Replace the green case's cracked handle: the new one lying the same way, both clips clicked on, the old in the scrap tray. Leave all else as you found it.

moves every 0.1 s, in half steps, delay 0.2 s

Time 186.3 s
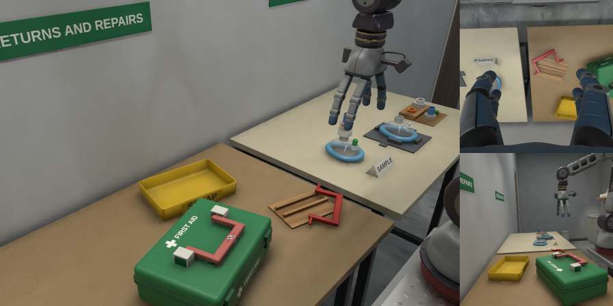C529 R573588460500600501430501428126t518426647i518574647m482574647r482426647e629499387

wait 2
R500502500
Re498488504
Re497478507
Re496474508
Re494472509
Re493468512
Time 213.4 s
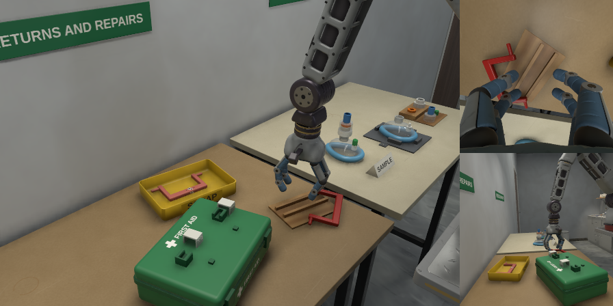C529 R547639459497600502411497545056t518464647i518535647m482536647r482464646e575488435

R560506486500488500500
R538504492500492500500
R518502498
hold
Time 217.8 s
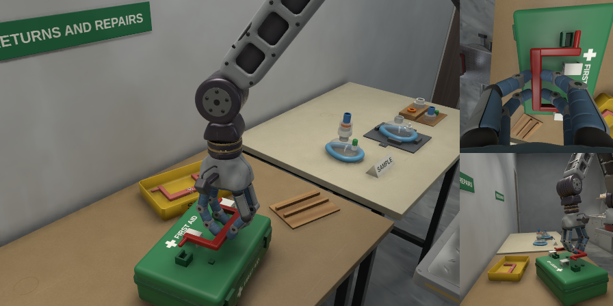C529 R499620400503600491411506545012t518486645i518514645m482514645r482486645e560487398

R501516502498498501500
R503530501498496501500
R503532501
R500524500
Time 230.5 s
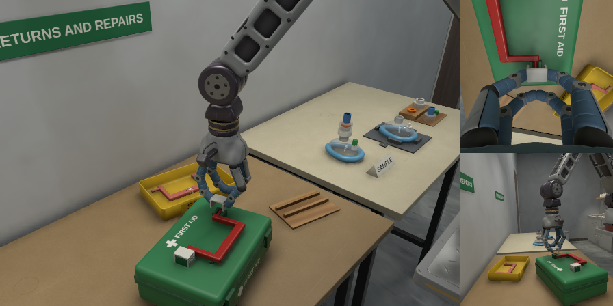C529 R497621427499600500410499544025t519481646i518522647m482504640r482495641e559489409

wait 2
R502512503501496497500t499539476i501446459m500464471
R505524504
R504530502
R503528501500498500500i501446459
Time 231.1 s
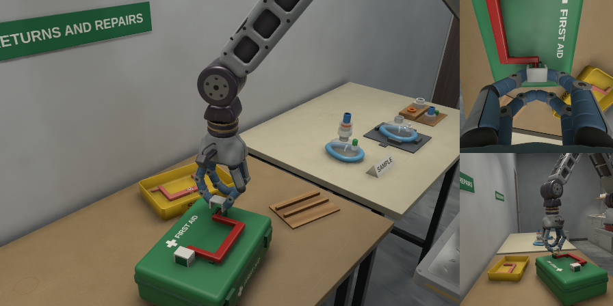C529 R497622427500600500410500543025t519481646i518522647m482504640r482495641e559490409

R502528499i501446459
R502528499i501445459
R504528499i501446460
R504536499
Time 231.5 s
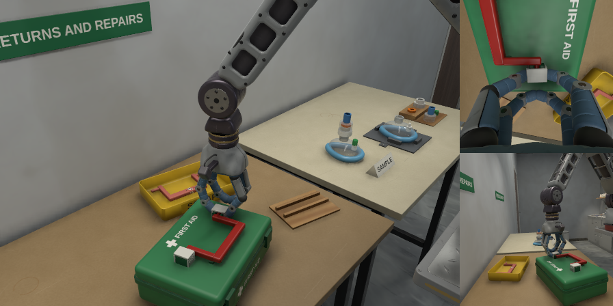C529 R498628427500600500409500542024t518481646i518521646m482504640r482495641e556493410

R504536499
R504532499i500446462
R503522498
R502510499
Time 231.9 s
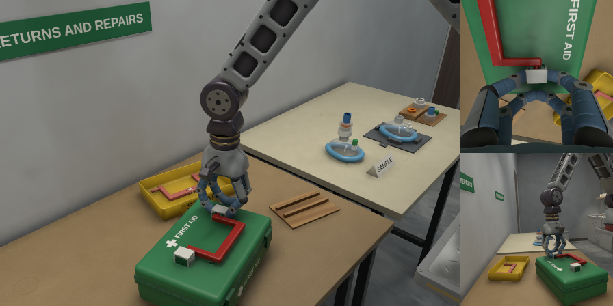C529 R498628427499600499409499542024t518481645i518521645m482504640r482495641e556493411

R500500500
R500494500
hold
R499496498
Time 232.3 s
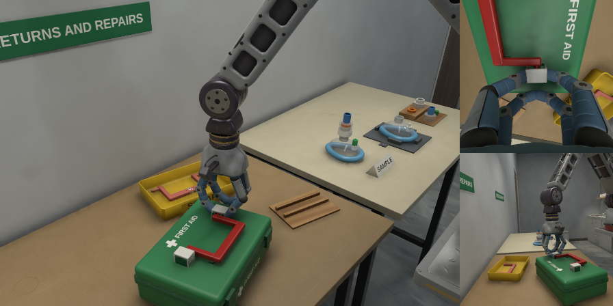C529 R497628427500600499409500542025t518481645i518521645m482504640r482495641e556493411

hold
hold
R501510502
R503520501
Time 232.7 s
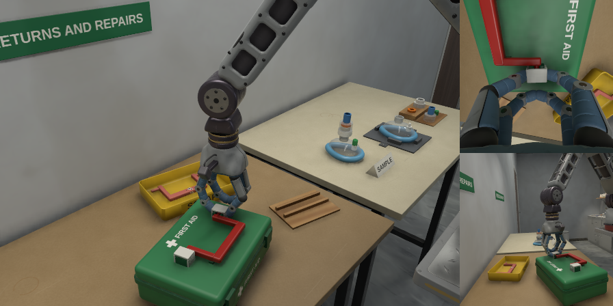C529 R497627427500600500409500542025t518481645i518521646m482504640r482495641e556492410

R504528499
R504538499
R506546498
R508550502
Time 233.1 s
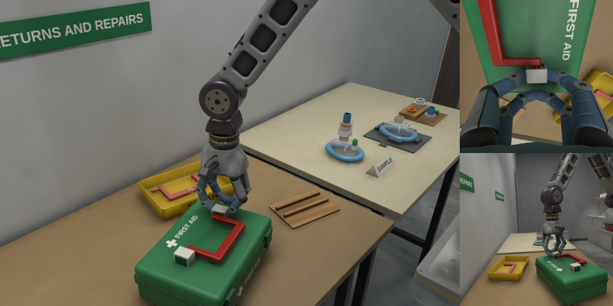C529 R497628427499600500409500542024t518481645i518521645m482504640r482495641e556493410

R509550503
R509544503i500448466
R508528502
R507512503
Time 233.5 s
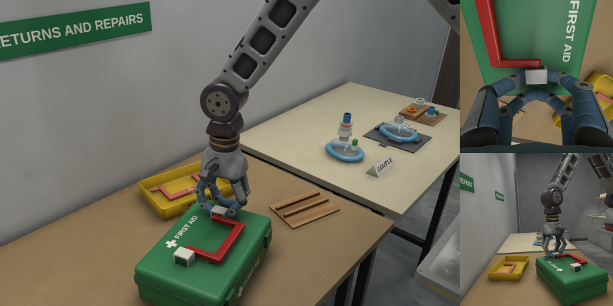C529 R497629426498600498409499542024t518480645i518520643m482504640r482495641e555493411

R505500504
R504490502
R502490503
R501492502t500541475i500447463
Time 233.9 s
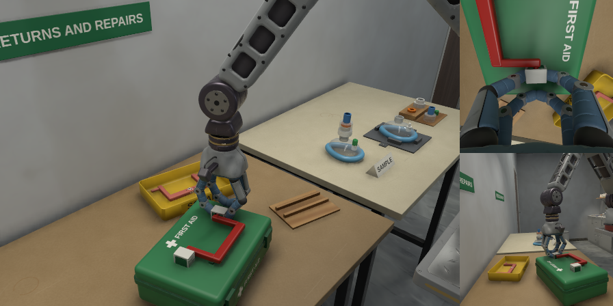C529 R497628427499600499409500542025t518480645i518520644m482504640r482495641e556493411

hold
hold
Rt500523490i500469486m500480488r500520488
R498496501t500501500i500499500m500499500r500501500
